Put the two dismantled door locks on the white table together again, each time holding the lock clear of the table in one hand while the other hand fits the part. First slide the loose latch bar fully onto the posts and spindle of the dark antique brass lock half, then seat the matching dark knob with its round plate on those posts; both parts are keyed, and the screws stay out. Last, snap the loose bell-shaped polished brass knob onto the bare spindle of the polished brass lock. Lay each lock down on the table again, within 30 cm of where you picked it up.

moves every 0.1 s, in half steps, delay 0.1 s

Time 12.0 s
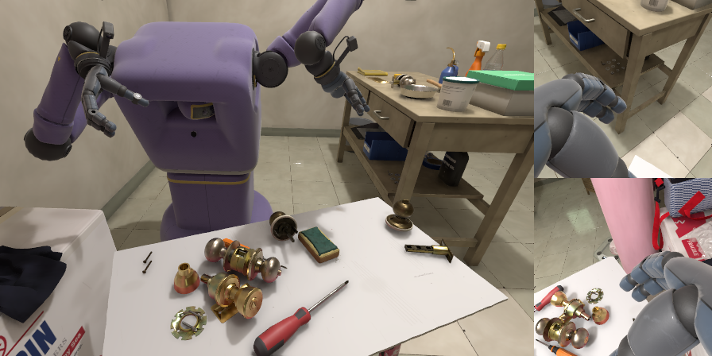C529 R429536381577563490466528410083t517490605i526591607m507591607e360563410 L561543418553572455462473412083t517510605i526409607m507409607e559471470

R523516509481484509500t500516504i500488502m500494501e479502507 L501500480481486507500t500489501
R534526511474476514500t500505501i500495500m500495500 L503504465469478511500t500487501i500512500m500512500
R542530514468470519500t500504500 L506506457462474516500t500489500i500512500m500512500
R547530515464468519500t500498499i500498499m500498499 L506504455460472516500t500488500i500512500m500512500
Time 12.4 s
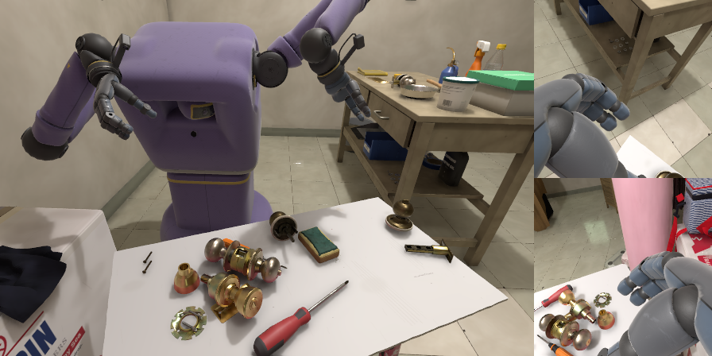C529 R437542383570570490482504402072t517498606i526585607m507585607e357564411 L562544409555566448480450416054t517495606i526425607m507425607e562474469

R547532517464466519500i500496499m500496499 L506504455460470516500t500489500i500511500m500511500
R547532517464466519500t500499499i500496500m500496500 L508506454460468518500t500491499i500506499m500503499
R547532517464468519500t500499499 L508508456462466520500t500500499i500502500m500502500
R547532515464468517500t500501500i500497500m500498500 L508508458464466519500t500498500i500504500m500502500
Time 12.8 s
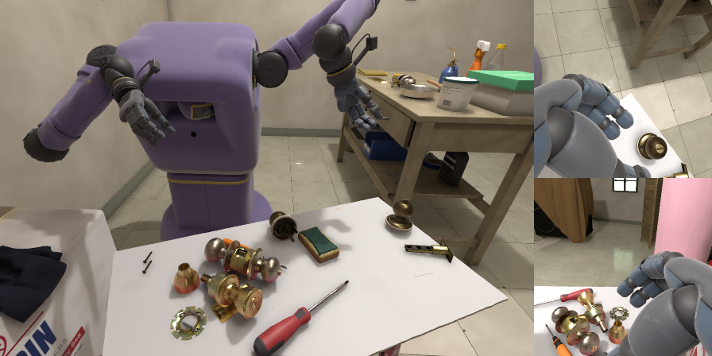C529 R446549386563577487505480402068t517498606i526581606m507581606e356566412 L563546400559559445505429430038t517486605i526432606m507432606e566479467

R547534515464468517500t500518501i500486499m500492500 L508508458466466519500t501482497i500516497m500509499
R547534517464468519500t500503500i500497500m500499500e498498498 L510508460467464521500t500496500i500503500m500501500
R547532517464466519500t500499499i500502500m500502500 L511508462467464523500t500501500i500499500m500499500
R545532516464466519500 L513510464469464523500
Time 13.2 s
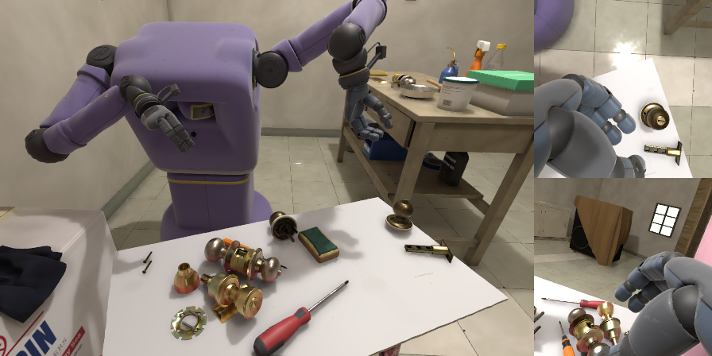C529 R457557389555581480532457416057t517504607i526577607m507577607e357566412 L566548391565555448534418454027t517480605i526437606m507437606e570485465

R545532516466468519500t500495499 L513510466471462522500t500506501
R547532517466468519500 L513512468473462524500
R547532517464468517500 L513512468475462524500
R545532518464466517500e514484488 L514514470477460524500
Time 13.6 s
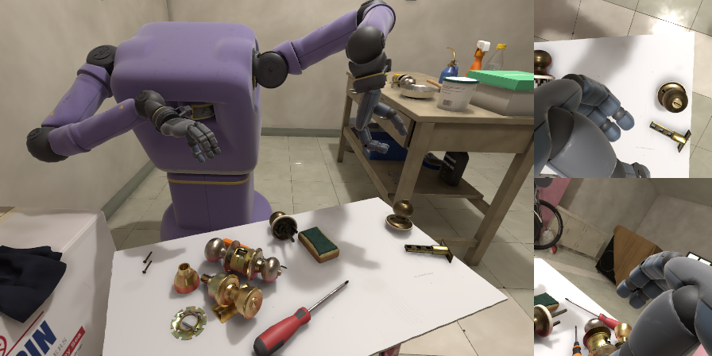C529 R467565392549582471558444440065t517500606i526581606m507581606e360565411 L569552383569558456557420485035t517486606i526435606m507435606e573492464

R545534518464468519500e518478483 L514516472477460526500
R545532518464468519500 L516518473478460527500
R547534517464468519500 L517520475480460527500
R545534516464468519500 L517520477482460527500
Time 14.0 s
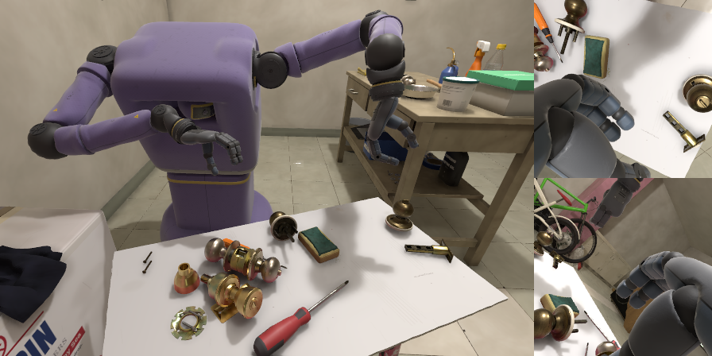C529 R477573395545580460577443472065t517500606i526581606m507581606e365560407 L573556377568566468572433517036t517486606i526435606m507435606e576499462

R545534516464466519500 L517522477482458527500
R545532516466466519500 L519524479484458527500
R545532516464468519500 L519524481484458529500
R546536513464468519500 L518526483486458528500
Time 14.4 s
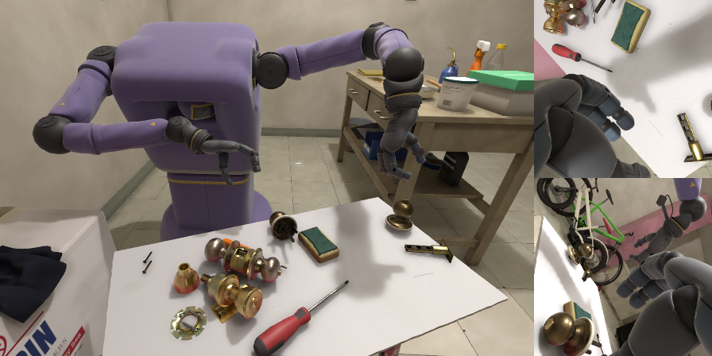C529 R489582398545574449588455512065t517500606i526581606m507581606e374554404 L577563371560578482573456552036t517486606i526435606m507435606e578506461

R548540511466468519500 L518528485486458528500
R542540498476478514500 L520532487488460528500
R536540483487488506500e536520511 L520532487488460530500
R520526485e518530514 L519536489490458530500
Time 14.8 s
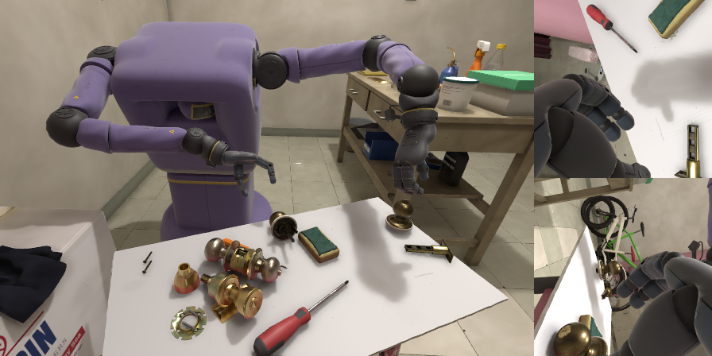C529 R497590397546569445589465531065t517500606i526581606m507581606e384552403 L581570368547588491563474573036t517486606i526435606m507435606e580514460

R505508495e507516507 L517536491490458530500e503526493
R500498500500500500500e502504502 L518538495490458530500e501512492
L518540497492458529500e503514490
L518542497494458529500
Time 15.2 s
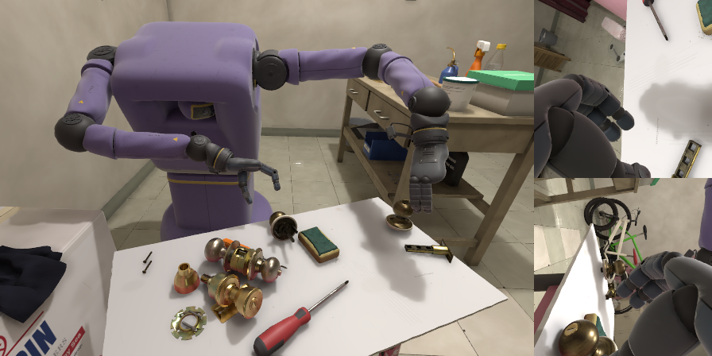C529 R498591396546569445589466531065t517500606i526581606m507581606e385554404 L585580365528596497540491591036t517486606i526435606m507435606e580518459

R498496502 L516542498494460529500
L512534500494466525500
L510522501495476519500
L505510503497486510500
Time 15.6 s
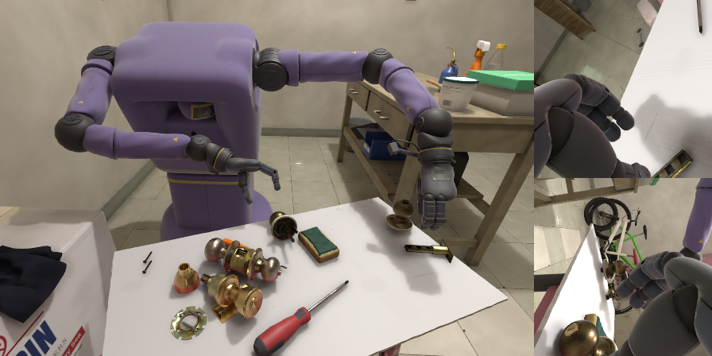C529 R498591396546569445589466531065t517500606i526581606m507581606e385554404 L588589364510600499516500599036t517486606i526435606m507435606e580520457

hold
hold
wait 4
R498496502
R499494504
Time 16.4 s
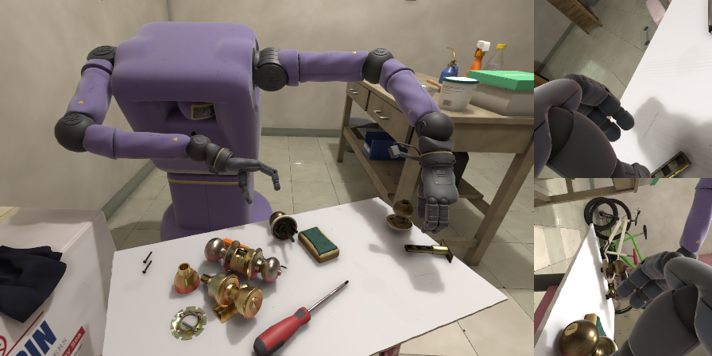C529 R498591396546569445589465531065t517500606i526581606m507581606e384554404 L588589364508600499514500599036t517486606i526435606m507435606e580520456

hold
hold
R500500500 L497498507
R512516488e514522510 L499520508
